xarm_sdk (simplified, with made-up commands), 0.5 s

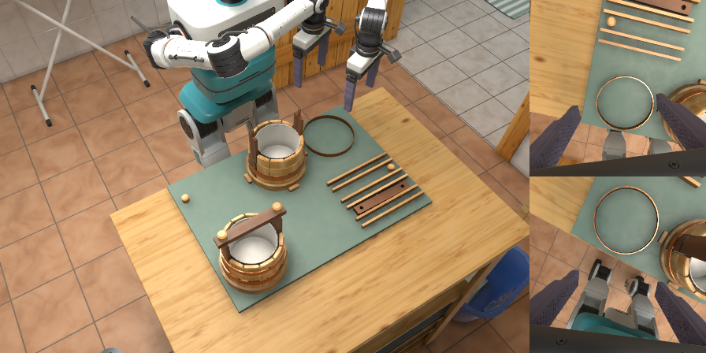R 301 117 242, 0 0 -100, 25 -97 0, 112. L 472 164 252, 0 1 -100, 27 -96 -1, 112. Base. Camera 1153 -654 1282, -48 33 -81, 59 81 -2
right.set_servo_cartesian([301.0, 117.2, 242.0, -179.9, 0.0, 14.3])
right.set_gripper_position(743)
left.set_servo_cartesian([471.6, 163.5, 251.9, -179.6, 0.2, 15.6])
left.set_gripper_position(742)
base.move(0.0, 0.0, 0.0)

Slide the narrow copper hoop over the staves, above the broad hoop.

right.set_servo_cartesian([305.7, 118.1, 120.1, -180.0, 0.0, 10.0])
left.set_servo_cartesian([484.6, 148.9, 128.9, -179.7, 0.1, 9.8])
